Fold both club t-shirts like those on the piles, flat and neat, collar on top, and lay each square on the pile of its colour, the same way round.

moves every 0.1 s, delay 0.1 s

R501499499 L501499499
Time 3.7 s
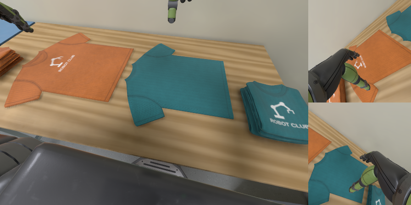C556 R511526333500600499523501597096t515488623i521606624m504606625r487607622l472604602e576496281 L399545336500600500477500403096t515512623i521394624m504394625r487393622l472396602e370551265 E513557

R501497499 L501496500
R501491499e498491500 L501490500e500492500
R501483500e499483501 L501482500e500484499
R501476500e498477501 L501476499e500478500
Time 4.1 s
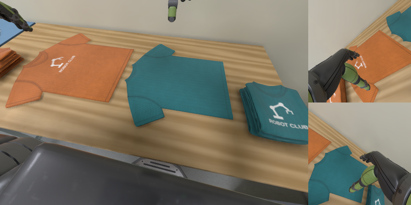C556 R511526333500600499523501597096t515488623i521606624m504606625r487607622l472604602e576497281 L399545336501600500477500403096t515512623i521394624m504394625r487393622l472396602e370552265 E513557

R501473499e497476500 L501472499e500476501
R501474499e497477499 L501473500e500476501
R501478499e498479500 L501478499e500480500
R501480500e499480501 L501480499e500481499
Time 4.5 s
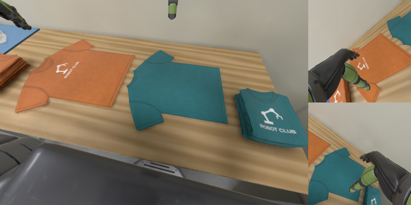C556 R511524333500600499523501597096t515488623i521606624m504606625r487607622l472604602e575497281 L399543336501600500477500403096t515512623i521394624m504394625r487393622l472396602e370551266 E513557

R501479500e499479501 L501478499e500480499
R501480499e499479501 L501480500e500480498
R501486499e500482501 L501486499e499484496
L501494499
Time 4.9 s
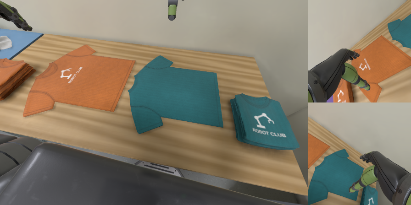C556 R511525333500600499523501597096t515488623i521606624m504606625r487607622l472604602e575497281 L399544336501600500477500403096t515512623i521394624m504394625r487393622l472396602e370551266 E513557

hold
hold
hold
hold
R504499500t500506501i500494501m500493500r500493500l500495503
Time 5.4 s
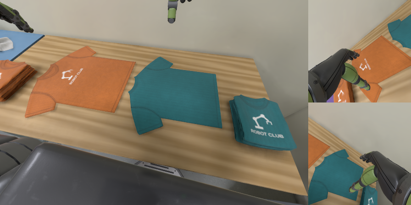C556 R511526333500600499523501597096t515488623i521606624m504606625r487607622l472604602e576496281 L399545336501600500477500403096t515512623i521394624m504394625r487393622l472396602e370551265 E513557

R507501502t500512501i500488501m500488500r500488500l500491505
R513504505t500513501i500486501m500488500r500488500
R518506507t500513500i500488500m500488500r500488500l501490504
R524510510t500512500i500489500m500488500r500488500l501490503
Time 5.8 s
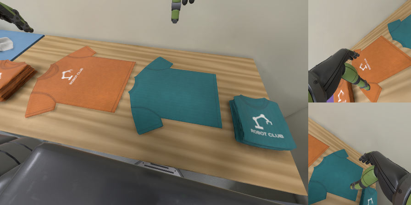C556 R513527334500600499522501597081t515499624i521594626m504596625r488596622l472597606e578497281 L399545336501600500477500403096t515512623i521394624m504394625r487393622l472396602e370551265 E513557

R529513513t500512500i500489500m500488500r500488500l501491502
R534517516500499500500t500513500i500489500m500488500r500488500l500486501
R537520518t500511500i500488500m500488500r500488500l500488500
R539523518t500509500i500495500m500493500r500495500l500490500
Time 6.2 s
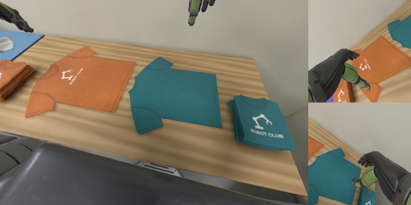C556 R525533340500600499522501598053t515513624i521580626m504581625r488581622l473584609e587502281 L399545336501600500477500403096t515512623i521394624m504394625r487393622l472396602e370551265 E513557

R540524518501499500500t500502500i500495500m500495500r500495500l500497500
R538526518t500502500m500497500r500497500l500498500
R537528518t500502500i500496500m500498500
R534529517500499500500t501512498i500493499m500496499
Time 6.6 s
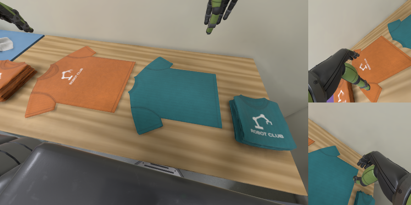C556 R541544349500600500521500598038t515520624i521573626m504573625r488573622l473575609e598511280 L399545336501600500477500403096t515512623i521394624m504394625r487393622l472396602e370551265 E513557

R533530516t500504499i500498499m500499499
R532530516t500499500i500502500m500499500
R531531515m500501501
R529532515501499500500
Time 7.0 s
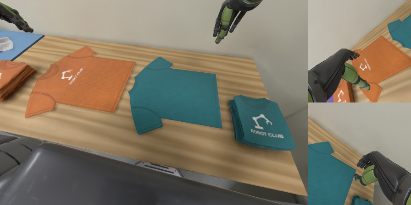C556 R555557357500600499520501598029t515526624i521569625m504570625r488572622l473574609e606521279 L399545336501600500477500403096t515512623i521394624m504394625r487393622l472396602e370551265 E513557

R527533514
R525534514
R524534514
R522536513
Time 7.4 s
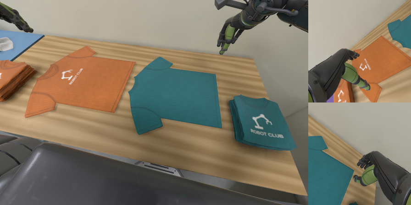C556 R566572364500600500519500598034t515523624i521572625m504571626r488572622l473574609e610530278 L398545336501600500477500403096t515512623i521394624m504394625r487393622l472396602e370551265 E513557

R521537512500499499500e503516501
R519538511e501516503
R516538510e501517502
R513536508
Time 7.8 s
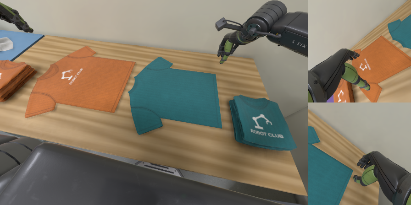C556 R575588370500600499518501598034t515523624i521572625m504571626r488572622l473574609e611537279 L398545336501600500477500403096t515512623i521394624m504394625r487393622l472396602e370551265 E513557

R511531507
R508525505
R506519503
R504512502
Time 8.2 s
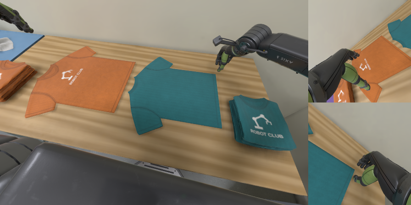C556 R580602373500600499518501598034t515523624i521572625m504571626r488572622l473574609e611544281 L398546336501600500477500403096t515512623i521394624m504394625r487393622l472396602e370551264 E513557

R503507501
R502503500
hold
hold
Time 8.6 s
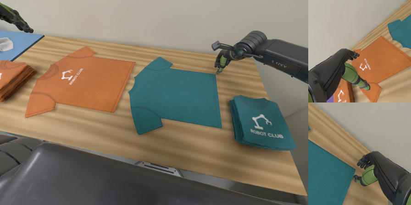C556 R581606374500600500518500598034t515523624i521572625m504571626r488572622l473574609e611546281 L398546336501600500477500403096t515512623i521394624m504394625r487393622l472396602e370551264 E513557

hold
hold
hold
R501497498
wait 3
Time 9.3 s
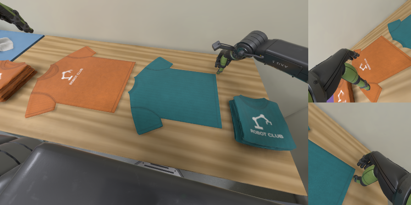C556 R581606374500600500518500598034t515523624i521572625m504571626r488572622l473574609e611546281 L398546336501600500477500403096t515512623i521394624m504394625r487393622l472396602e370551264 E513557

hold
L500499499
L498500500500499499500
L496502500500498498500
L495503501501497498500
L494504501501496497500
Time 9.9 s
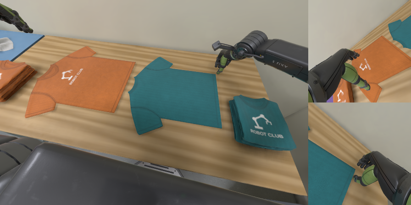C556 R581606374500600500518500598034t515523624i521572625m504571626r488572622l473574609e611546281 L397546336502600500478501402096t515512623i521394624m504394625r487393622l472396602e369552264 E513557

L493506502500495496500e501509499
L491508503500495495500e501513500
L490510505501495495500
L490512506501494494500
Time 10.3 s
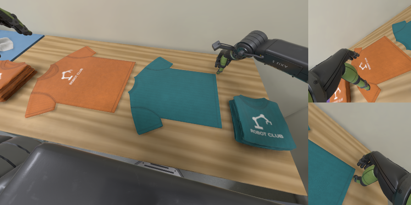C556 R581606374500600500518500598034t515523624i521572625m504571626r488572622l473574609e611546281 L394549338508600501485502401096t515512623i521394624m504394625r487393622l472396602e369555263 E513557

L490515506500493493500e501514496
L491517507500493493500e503519501
L492519510501494492500e504521502
L494521512501494492500e504520500
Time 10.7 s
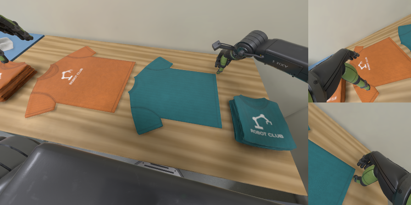C556 R581606374500600500518500598034t515523624i521572625m504571626r488572622l473574609e611546281 L390556341518598502495503400096t515512623i521394624m504394625r487393622l472396602e370561262 E513557

L497525513500494491500e505521502
L501526515500495490500e507523506
L505527518500496490500e509525509
L510528521500496490500e511525512
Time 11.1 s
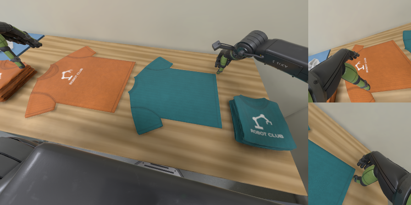C556 R581606374500600500518500598034t515523624i521572625m504571626r488572622l473574609e611546281 L389566348531595504503504400096t515512623i521394624m504394625r487393622l472396602e372570263 E513557

L516529524500497490500e513525515
L522528527500498491500e515524518
L529526529500500491500e517523521
L536523531501501491500e519521524
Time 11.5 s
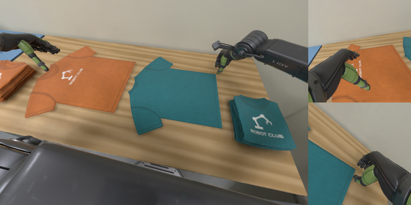C556 R581606374500600500518500598034t515523624i521572625m504571626r488572622l473574609e611546281 L395579358544590505508502400096t515512623i521394624m504394625r487393622l472396602e378581269 E513557

L543520532501502492500e521518527
L550516532501503494500e523515530
L556512532501505495500
L561507531501506495500
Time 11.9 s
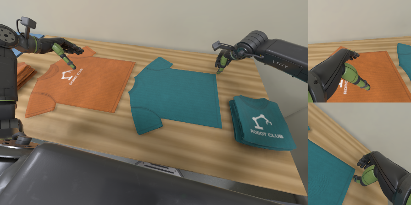C556 R581606374500600500518500598034t515523624i521572625m504571626r488572622l473574609e611546281 L413588372554584503505501400096t515512623i521394624m504394625r487393622l472396602e386588281 E513557

L566503529501506496500
L570499526501507498500e528498535
L571495522501508500500e526492534
L571491518502508502500e528489534
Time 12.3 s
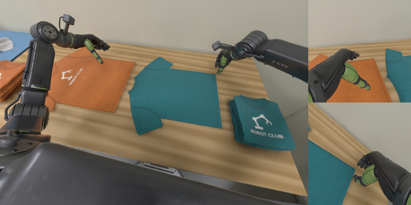C556 R581606374500600500518500598034t515523624i521572625m504571626r488572622l473574609e611546281 L441591385559581498494501400096t515512623i521394624m504394625r487393622l472396602e398590296 E513557

L570488514503508503500e529486533
L568485511503508504500e529482531
L565483508504507506500e529478529
L561482505506507507500e527475526
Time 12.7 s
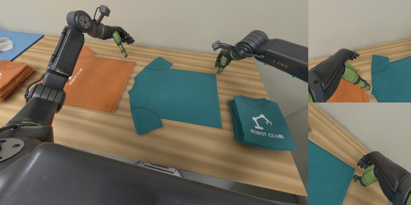C556 R581606374500600500518500598034t515523624i521572625m504571626r488572622l473574609e611546280 L470587392554584493482503402096t515512623i521394624m504394625r487393622l472396602e410583311 E513557

L557481503507506508500e527473524
L551482501507505509500e526472521
L545482500507505509500e525471518
L538485499506504509500e523471515
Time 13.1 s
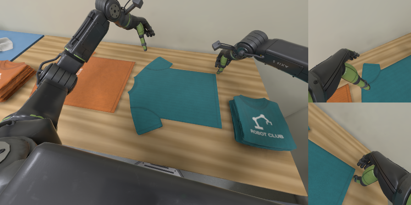C556 R581606373500600500518500598034t515523624i521572625m504571626r488572622l473574609e610546280 L494580395542590496472508404096t515512623i521394624m504394625r487393622l472396602e421571321 E513557

L531489498505502510500e522473512
L524493497503500510500e518472509
L517497497502499510500e516475507
L510500498501497510500e514477505
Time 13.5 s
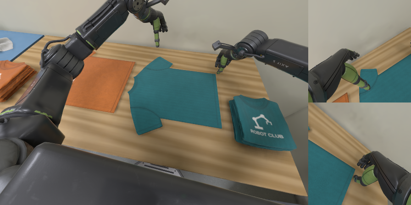C556 R581606373500600500518500598034t515523624i521572625m504571626r488572622l473574609e610546280 L508575395528596500467510406096t515512623i521394624m504394625r487393622l472396602e430559326 E513557

L505503498500496510500e514481504
L501503498499495510500e513482503
L498505499499495509500
Re499501501 L496503499499495507500e509487501
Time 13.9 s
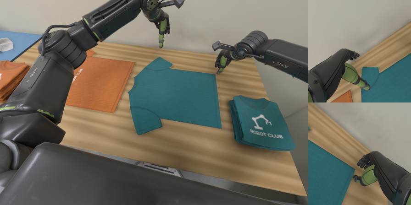C556 R581606373500600500518500598034t515523624i521572625m504571626r488572622l473574609e610546280 L510577395513599501472505404096t515512623i521394624m504394625r487393622l472396602e435550328 E513557

L494503500499495506500e507487501
L494502500499495506500e505489499
L495502499499496505500e506493500
L496500499500497503500e505495501
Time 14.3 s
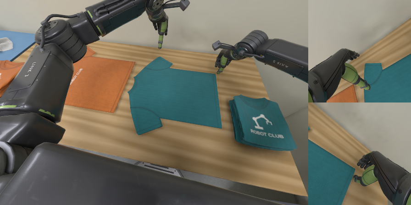C556 R581606373500600500518500598034t515523624i521572625m504571626r488572622l473574609e610546280 L508578395503600500479501402096t515512623i521394624m504394625r487393622l472396602e438544328 E513557

L497500499500498502500
L498501499
hold
L499498499
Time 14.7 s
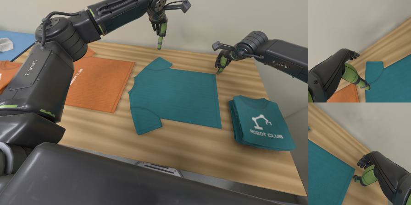C556 R581606373500600500518500598034t515523624i521572625m504571626r488572622l473574609e610546280 L506580395500600500482500402096t515512623i521394624m504394625r487393622l472396602e439544328 E513557

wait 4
L499498498
hold
hold
hold
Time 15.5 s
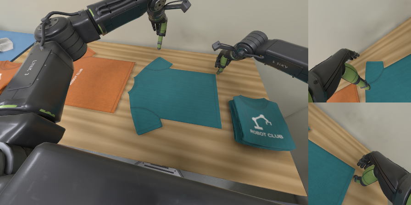C556 R581606373500600500518500598034t515523624i521572625m504571626r488572622l473574609e610546280 L506579395500600500482500402096t515512623i521394624m504394625r487393622l472396602e438544328 E513557

L499500500t500490501i500510501m500511500r500511500l500508504
R499500499 L499502501t500489501i500512501m500512500r500512500l500509505
L500505503t500487501i500513501m500512500r500512500
R499501499 L501507505t500488500i500511500m500512500r500512500l501507503
R499502499 L501511507t500488500i500512500m500512500r500512500l501509503
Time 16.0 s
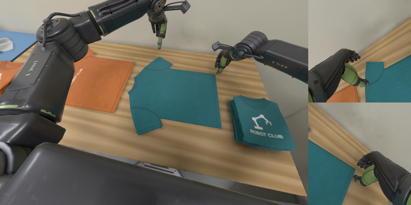C556 R580607373500600500518500598034t515523624i521572625m504571626r488572622l473574609e610546280 L506581396500600500482500402077t515500624i521408626m504406625r488406622l472404607e439544328 E513557

R499503499 L501514508t500488500i500510500m500512500r500512500l501510502
R499503499 L501515508t500488500i500511500m500512500r500512500l500512501
R499503499 L501516508t500490500i500506500m500510500r500510500l500511500
R499503500 L501517508t500493499i500504499m500502499r500505500
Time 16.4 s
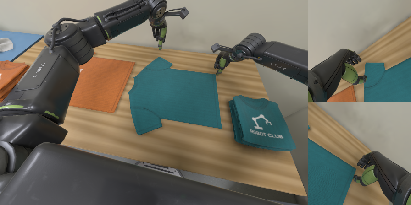C556 R580608373500600500518500598034t515523624i521572625m504571626r488572622l473574609e610547280 L507587400500600500482500402048t515485625i521422626m504422625r488422622l473418609e442547329 E513557

R499503500 L501517507t500499500i500504500m500503500r500503500l500502500
R499503499 L501517506t500498500i500503500l500502500
R499503499 L501517505t501486497i500509499m500506499
R499502499 L501516505t500495500i500503500m500501500
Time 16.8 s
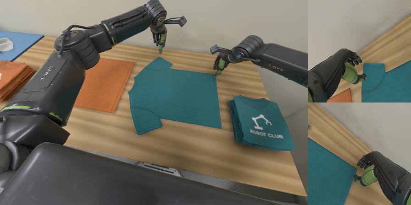C556 R580610374500600500518500598034t515523624i521572625m504571626r488572622l473574609e610548281 L508595403500600500482500402039t515480624i521426625m504426625r488426622l473423609e445551329 E513557

R499502500 L500517504t500502500i500499500
R499503500 L500517504
R498503499 L500518503
R499503499 L500517502e507505500
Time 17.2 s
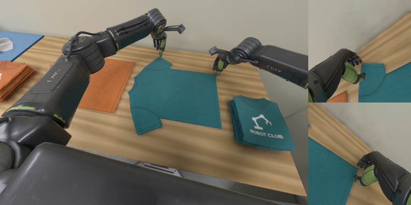C556 R580612374500600500518500598034t515523624i521572625m504571626r488572622l473574609e610549281 L508603406500600500482500402037t515479624i521427625m504427625r488426622l473424609e447555329 E513557

R499502499 L500516501
R499502499 L500513501
R499501499 L499510500
L499506499
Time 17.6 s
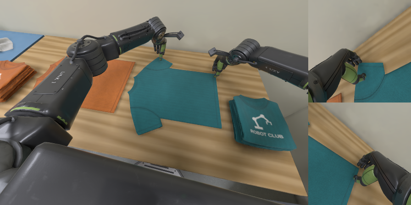C556 R580613374500600500518500598034t515523624i521572625m504571626r488572622l473574609e609549281 L508610407500600500482500402038t515480624i521427625m504427625r488426622l473424609e449558328 E513557

R499500500 L499503499
L499501499
R499499499
hold
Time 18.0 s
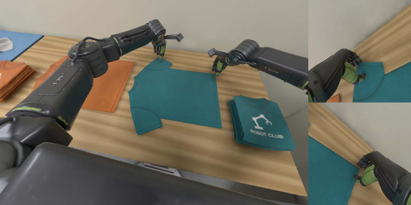C556 R580614374500600500518500598034t515523624i521572625m504571626r488572622l473574609e609550281 L508612407500600500482500402038t515480624i521427625m504427625r488426622l473424609e450559328 E513557

hold
hold
hold
R499498499
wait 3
R498499499 L499500499
R497500498 L499501500
R497502497 L498503501
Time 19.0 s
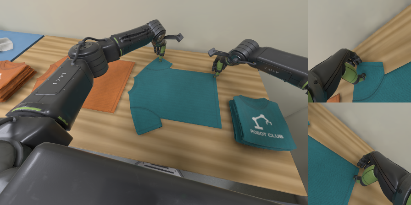C556 R579613374500600500518500598034t515523624i521572625m504571626r488572622l473574609e609550281 L508612407500600500482500402038t515480624i521427625m504427625r488426622l473424609e450559328 E513557

R497503497 L498504501
R497503498 L498505501
R497503498 L498506501
R498504498 L498506501
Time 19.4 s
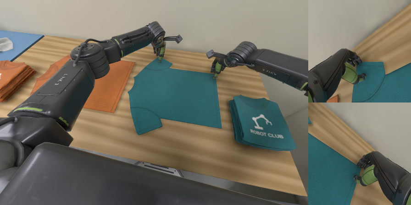C556 R578615373500600500518500598034t515523624i521572625m504571626r488572622l473574609e609550281 L508614408500600500482500402038t515480624i521427625m504427625r488426622l473424609e450560328 E513557

R499504498 L499506500
R499504499 L499506499500500500500
R499504499 L499506498
R499503499 L499504498
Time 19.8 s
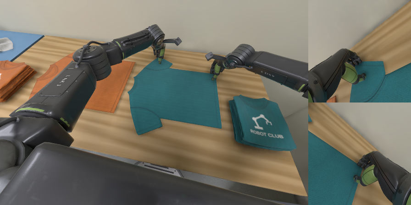C556 R578617373500600500518500598034t515523624i521572625m504571626r488572622l473574609e609551282 L508617409500600500482500402038t515480624i521427625m504427625r488426622l473424609e451562328 E513557

R500502500 L499505498
hold
Lt500500501
hold
Rm500501500 Li500499501
Rt500505500i500495500m500495500r500495500l500495500 Lt500495500i500504500m500504500r500505500l500504500
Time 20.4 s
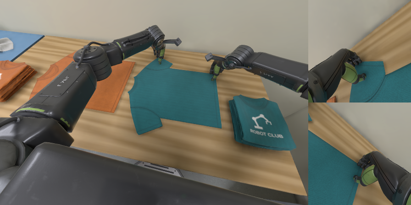C556 R578618374500600500518500598034t515522624i521572625m504571625r488572622l473574609e609552282 L508617409500600501482501402038t515480625i521427625m504427625r488426622l473424609e452562328 E513557

R499501498 L498504497t500494500
R499501496i500495500m500495500r500495500 L498502496i500505500m500505500r500505500l500504500
R499501496t500504500i500494500m500495500r500495500l500495500 L498502495t500494500i500504500m500505500r500505500l500505500
R499501496t500504500i500495500m500495500r500495500l500495500 L498502495t500494499i500504500r500505500l500505500
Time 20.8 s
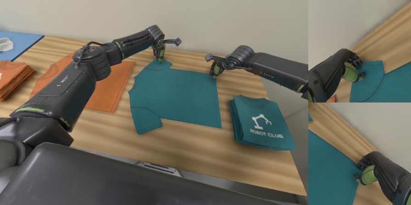C556 R578618373500600500518500598025t515526624i521567626m504566625r488567622l473569609e609552282 L508617408500600500482500402029t515475625i521431625m504431625r488431622l473429609e451562328 E513557

R499501495t500504500i500494500m500495500r500495500l500495500 L498502495t500494500i500505500m500505500r500505500l500505500
R499501495t500504500i500494500m500495500r500495500l500495500 L498502495t500495500m500505500r500505500l500505500
R499501495t500504500i500494500m500495500r500495500l500494500 L498502495t500496500i500505500m500505500r500505500l500505500
R499501495t500503500i500494500m500495500r500494500l500494500 L498502495t500495500i500505500m500505500r500505500l500505500
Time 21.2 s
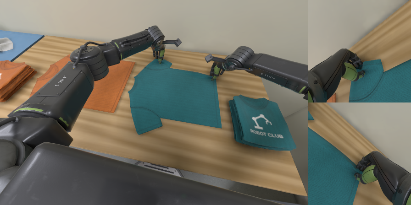C556 R578618371500600500518500598013t515531624i521560626m504560625r488560622l472562609e610552281 L507617407500600501482501402018t515469625i521436625m504437625r488438622l472435609e449562328 E513557

R500501495t500504501i500494500m500495500r500494500l500494500 L498502495t500495500i500505500m500505500r500505500l500506500
R500501496i500493500m500495500r500494500l500494500 L498502495t500495500i500505500m500505500r500505500l500506500
R499501497t500504500i500493499m500494500r500494500l500494500 L498502495t500495500i500505500m500505500r500506500l500506500
Rt500506499i500492498m500494499r500494500l500494500 L498502496t500495500i500505500m500505500r500506500l500506500
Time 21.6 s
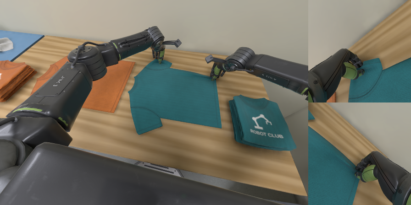C556 R578618370500600500518500598004t515535625i521554626m504554626r488553622l472555610e611552280 L507617406500600500482500402007t515464625i521441625m504443625r488444622l472442609e448562328 E513557

Rt500507499m500494499r500494500l501495500 L498502497t500495500i500505500m500505500r500506500l500506500
Rm500494499 Lt500494500i500506500m500505500r500506500l501506500
Rt501515495i499491497m500496498 Lt500492499i500506499m500506499
R500502498t503529488i498484493m501492495 Li500508498m500506499
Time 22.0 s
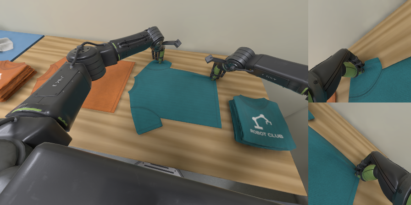C556 R577618370500600500518500598000t515536626i522550626m504550626r487547622l473549610e611552280 L507617405500600500482501402000t515462626i521445627m504447626r487451622l472449610e447562328 E513557

Rt505539480i497478489m501489493 Lt500490496m500503498
Rm501489494 Lt502476490i499514495m501507496
Rt506537481 Lt504463482i498520491m501510494
Lt504460479i497522489m501511494
